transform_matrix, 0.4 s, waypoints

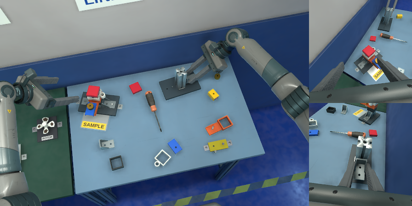R 747 -43 57, -7 68 -73, 99 11 1, 33. L 722 456 197, 37 -53 -77, -82 -57 0, 108. Base. Camera 154 213 1123, 43 -7 -90, -22 -98 -3
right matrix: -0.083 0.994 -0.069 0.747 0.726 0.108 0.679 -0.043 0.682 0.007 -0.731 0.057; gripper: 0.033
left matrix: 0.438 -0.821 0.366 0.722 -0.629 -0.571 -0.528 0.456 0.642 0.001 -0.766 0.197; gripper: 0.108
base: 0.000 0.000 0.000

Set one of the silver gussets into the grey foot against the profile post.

right matrix: -0.089 0.993 -0.075 0.747 0.726 0.116 0.678 -0.041 0.682 0.006 -0.732 0.041; gripper: 0.025
left matrix: 0.438 -0.821 0.366 0.722 -0.629 -0.571 -0.528 0.456 0.643 0.001 -0.766 0.198
